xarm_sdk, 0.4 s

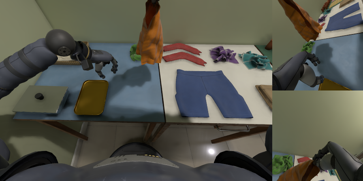R 559 -60 382, 38 -20 -91, 80 -42 42, 0, tips 15 38 126, 24 48 125, 6 50 126, -10 43 56, -22 42 51. L 469 129 123, 0 0 -100, -66 75 0, 40, tips 15 -19 124, 24 -74 125, 6 -74 125, -10 -41 66, -21 -39 59. Base. Head 0 57. Camera 120 0 515, 54 0 -84, 0 -100 0
right.set_servo_cartesian([558.9, -59.7, 382.0, 154.9, -0.1, 62.1])
right.set_gripper_position(0)
right.move_thumb(14.6, 38.2, 125.5)
right.move_index(24.1, 47.9, 125.0)
right.move_middle(5.5, 49.6, 125.9)
right.move_ring(-10.3, 42.6, 56.0)
right.move_little(-21.8, 41.5, 51.2)
left.set_servo_cartesian([469.1, 129.0, 122.5, -179.8, -0.2, -138.5])
left.set_gripper_position(356)
left.move_thumb(14.9, -18.9, 124.3)
left.move_index(23.8, -74.1, 125.3)
left.move_middle(6.0, -74.1, 125.3)
left.move_ring(-9.9, -40.6, 66.1)
left.move_little(-21.5, -38.9, 59.4)
base.move(0.0, 0.0, 0.0)
head.move(-0.1, 57.3)

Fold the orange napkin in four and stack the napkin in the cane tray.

right.set_servo_cartesian([558.8, -59.7, 382.1, 154.9, -0.2, 62.2])
right.move_thumb(17.0, 58.7, 118.3)
right.move_index(21.3, 39.4, 121.1)
right.move_middle(5.2, 41.6, 121.9)
right.move_ring(-10.5, 42.9, 55.7)
right.move_little(-21.1, 40.8, 51.4)
left.set_servo_cartesian([469.0, 128.8, 122.6, -179.8, -0.2, -138.5])
left.set_gripper_position(353)
left.move_thumb(15.2, -18.9, 124.1)
left.move_index(23.3, -73.8, 125.0)
left.move_middle(5.9, -74.1, 124.7)
left.move_ring(-9.9, -40.6, 66.2)
left.move_little(-20.8, -39.0, 59.3)
base.move(-0.2, 0.0, 0.0)
